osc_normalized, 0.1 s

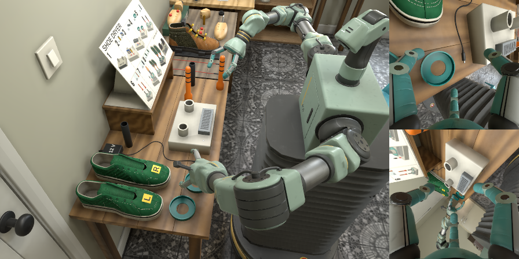R 415 -246 218, 46 58 -67, -89 29 -36, 85, tips 0 -51 147, 44 25 146, -44 25 147. L 450 159 68, 25 -59 -77, 30 -70 64, 124, tips 0 70 147, 61 -35 147, -61 -35 147. Base. Camera 369 772 951, 10 -67 -73, -99 -15 1

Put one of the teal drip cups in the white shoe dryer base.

[0.000, 0.000, 0.000, 0.000, 0.000, 0.000, -0.20, 0.000, 0.000, 0.000, 0.000, 0.000, 0.000, 0.000, 0.000, 0.000, 0.003, -0.006, -0.016, 0.000, 0.000, 0.000, -0.76, 0.000, 0.000, 0.000, 0.000, 0.000, 0.000, 0.000, 0.000, 0.000, 0.000, 0.000, 0.000]
